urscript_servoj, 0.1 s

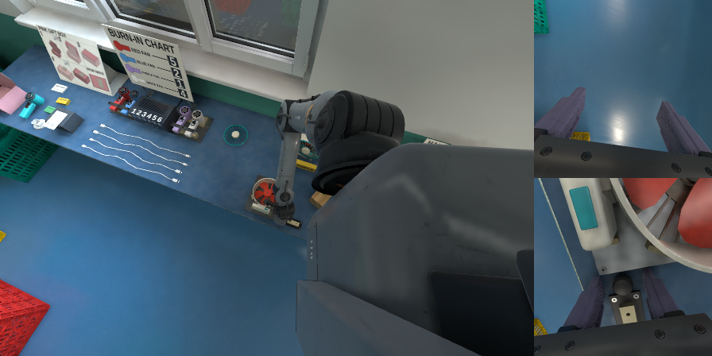R joints 16 46 -99 92 -13 -44 -57, 104 -236 15, 0 0 -100, -29 -96 0, 51. L joints -6 55 -22 107 -63 -41 -107, 327 359 198, 13 -2 -99, -44 -90 -4, 94. Torso joints 647. Base. Head -86 69. Camera 164 -56 1015, 3 -36 -93, -100 -7 0
servoj([0.2737, 0.8018, -1.7319, 1.6065, -0.2229, -0.7667, -1.0022]) # right
rq_move(116) # right
servoj([-0.1027, 0.9657, -0.3838, 1.8638, -1.0994, -0.7216, -1.8740]) # left
rq_move(0) # left
set_torso([0.647])
set_base([0.000, 0.000, 0.0000])
set_head([-1.4992, 1.1998])

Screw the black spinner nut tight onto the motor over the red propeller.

rq_move(214) # right
set_base([0.000, 0.000, -0.0002])
